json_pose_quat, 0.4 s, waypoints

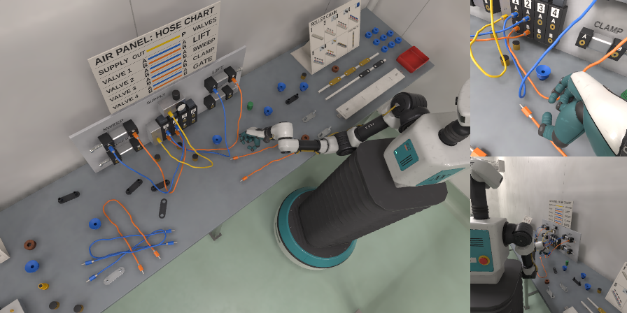R 571 -281 945, 37 27 -89, 60 -80 0, 8, tips 17 31 106, 18 64 108, 6 43 74, -10 40 66, -22 39 59. Base. Camera 889 374 2301, -17 -40 -90, -98 17 11
{"arm": {"position": [0.571, -0.281, 0.945], "rotation": [0.072, -0.922, -0.308, -0.223], "gripper": 0.008, "thumb": [0.017, 0.031, 0.106], "index": [0.018, 0.064, 0.108], "middle": [0.006, 0.043, 0.074], "ring": [-0.010, 0.040, 0.066], "little": [-0.022, 0.039, 0.059]}, "base": [0.000, 0.000, 0.000]}

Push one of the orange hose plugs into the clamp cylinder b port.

{"arm": {"position": [0.577, -0.272, 0.904], "rotation": [0.027, -0.968, -0.115, -0.223], "index": [0.017, 0.064, 0.107], "little": [-0.021, 0.039, 0.060]}}
